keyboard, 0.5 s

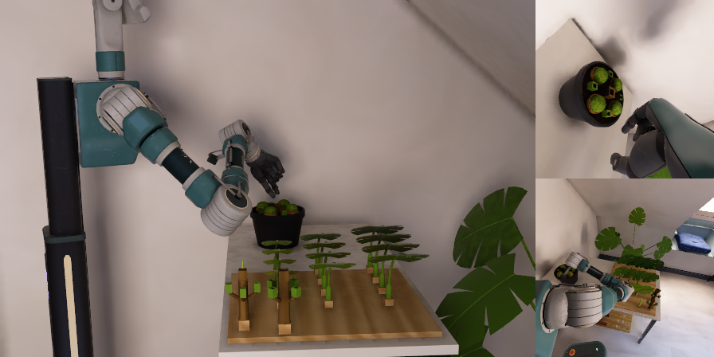R 11 402 1919, 46 88 -12, 25 0 97, 20, tips 15 23 124, 15 71 125, 6 43 74, -10 40 66, -21 39 59. Base. Camera 594, 0 19 98, 100 2 0

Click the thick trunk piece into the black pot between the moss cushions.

> d16 r6 s70 i3 e19 j6 thumb 0 -3 0 index 0 4 0 middle 0 1 0 ring 0 1 1 little 0 0 1
